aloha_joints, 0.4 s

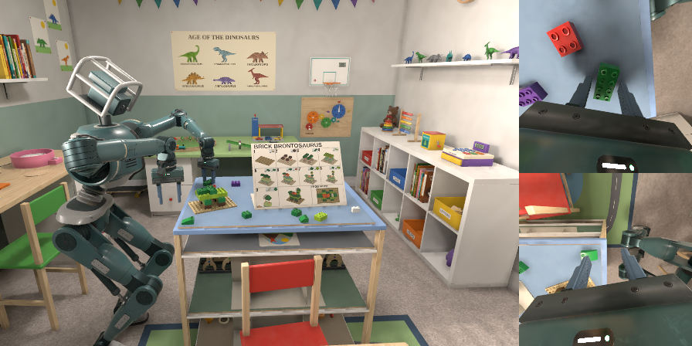R joints 134 64 -124 132 -73 84 -41, 326 -250 131, 0 -2 -100, -98 -22 0, 54. L joints 112 54 -124 114 -84 71 113, 413 248 31, 0 0 -100, -85 53 0, 47. Torso joints 257. Base. Camera 606 -1339 584, 5 95 -31, 100 -5 0
[1.957, 0.942, -2.158, 1.992, -1.468, 1.240, 1.980, 0.43, 2.341, 1.109, -2.171, 2.306, -1.271, 1.459, -0.716, 0.49, 0.257, 0.000, 0.000, 0.000]

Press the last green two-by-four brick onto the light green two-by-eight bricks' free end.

[1.957, 0.942, -2.158, 1.992, -1.468, 1.240, 1.980, 0.00, 2.341, 1.109, -2.171, 2.306, -1.271, 1.459, -0.716, 0.49, 0.257, 0.000, 0.000, 0.000]
